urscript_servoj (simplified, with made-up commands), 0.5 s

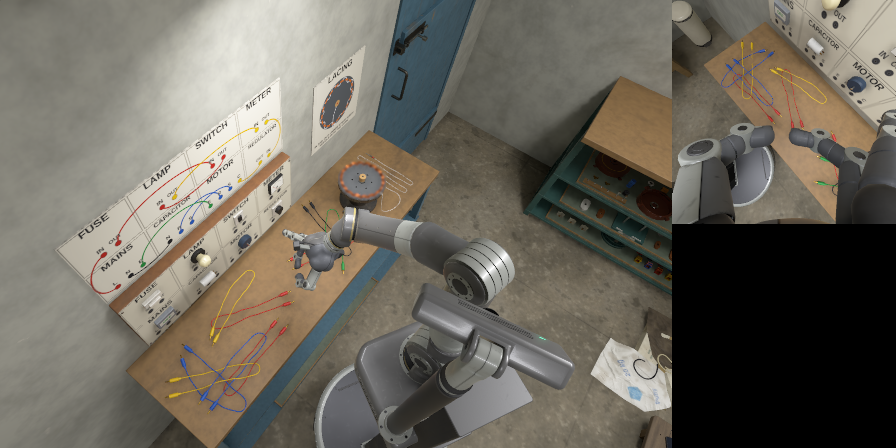R joints -23 -1 -7 134 36 46 -18, 427 245 1185, 12 53 -84, 97 -24 -1, 17, tips 0 -24 157, 30 124 158, 0 16 158, -30 124 158. Torso joints 885. Base. Camera -116 444 2381, 46 -26 -85, -39 -92 7
servoj([-0.4037, -0.0168, -0.1175, 2.3441, 0.6315, 0.8014, -0.3102])
rq_move(227)
set_thumb([0.000, -0.024, 0.157])
set_index([0.030, 0.124, 0.158])
set_middle([0.000, 0.016, 0.158])
set_ring([-0.030, 0.124, 0.158])
set_torso([0.885])
set_base([0.000, 0.000, 0.0000])

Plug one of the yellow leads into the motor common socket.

servoj([-0.4894, 0.0115, -0.0184, 2.4506, 0.9604, 0.3521, 0.0359])
rq_move(223)
set_thumb([0.000, -0.023, 0.158])
set_index([0.030, 0.124, 0.157])
set_middle([0.000, 0.020, 0.160])
set_ring([-0.030, 0.124, 0.157])
set_base([0.000, 0.000, 0.0001])
